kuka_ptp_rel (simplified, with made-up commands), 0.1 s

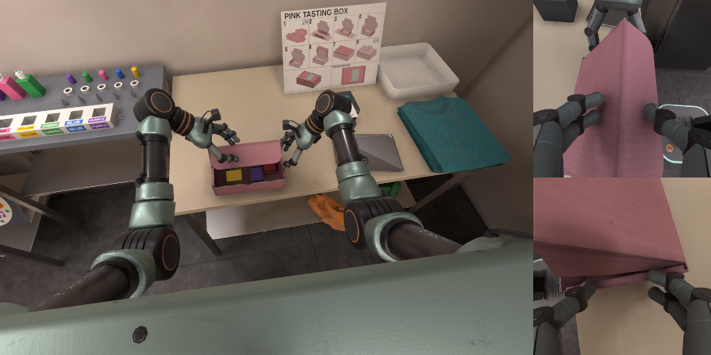R joints 28 0 69 30 -96 12, 560 -126 85, 0 49 -87, 99 -13 -7, 59, tips 0 -39 146, 12 37 146, -12 38 147. L joints 27 -7 81 38 -103 15, 542 34 175, -2 -67 -74, -100 -1 4, 47, tips 0 33 145, 12 -29 146, -12 -32 146. Torso joints 803. Base. Camera 112 -8 747, 49 -6 -87, -13 -99 0

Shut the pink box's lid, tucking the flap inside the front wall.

R: PTP_REL {A1 0.03, A2 0.01, A3 -0.06, A4 0.01, A5 0.02, A6 -0.01}
R: GRIP(63.7)
L: PTP_REL {A1 -2.63, A2 -0.23, A3 2.20, A4 -0.70, A5 2.40, A6 -2.65}
L: GRIP(31.4)
